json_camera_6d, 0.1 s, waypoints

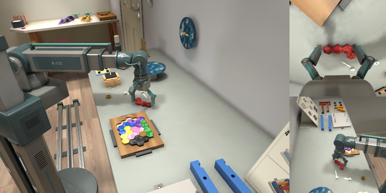R -8 32 1051, 6 86 51, -91 -17 39, 95. Base. Camera 1497, -5 -86 -51
{"arm": {"position": [-0.008, 0.032, 1.051], "rotation": [-0.418, 0.485, -0.768, -0.907, -0.171, 0.385], "gripper": 0.095}, "base": [0.000, 0.000, 0.000]}

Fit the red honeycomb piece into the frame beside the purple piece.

{"arm": {"position": [-0.008, 0.036, 1.053], "rotation": [-0.417, 0.488, -0.767, -0.907, -0.171, 0.384], "gripper": 0.095}, "base": [0.000, 0.000, 0.001]}
